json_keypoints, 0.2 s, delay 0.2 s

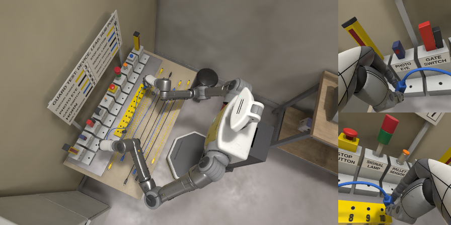R 647 -182 171, 22 7 -97, 90 -41 17, 3, tips 16 35 135, 17 60 136, 7 49 68, -11 47 60. L 692 312 185, 21 -7 -98, -90 -41 -16, 2, tips 16 -37 134, 18 -61 135, 7 -49 68, -11 -47 60. Base. Camera 341 439 1580, 4 -34 -94, -91 -40 10
{"right": {"points": [620.8, -191.2, 288.3, 636.4, -177.7, 169.6, 656.8, -186.9, 173.4], "thumb": [16.0, 35.2, 134.5], "index": [17.4, 59.5, 135.5], "middle": [6.7, 48.8, 68.1], "ring": [-11.1, 46.8, 60.2]}, "left": {"points": [667.0, 320.2, 301.7, 682.0, 307.0, 182.9, 701.8, 316.2, 186.4], "thumb": [16.3, -36.8, 133.7], "index": [17.9, -61.2, 135.3], "middle": [7.0, -49.0, 67.6], "ring": [-11.4, -46.6, 60.3]}, "base": [0.0, 0.0, 0.000]}

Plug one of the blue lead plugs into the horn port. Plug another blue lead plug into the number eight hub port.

{"right": {"points": [623.2, -180.8, 275.1, 658.2, -130.7, 171.4, 674.7, -142.0, 173.4], "thumb": [20.9, 70.4, 119.4], "index": [24.5, 26.1, 117.4], "middle": [6.6, 48.8, 68.0]}, "left": {"points": [685.6, 244.2, 289.6, 720.3, 194.9, 185.4, 736.7, 206.2, 187.4], "thumb": [19.6, -68.2, 119.7], "index": [23.7, -30.0, 119.2], "middle": [6.9, -48.7, 68.1], "ring": [-11.5, -46.7, 60.4]}}
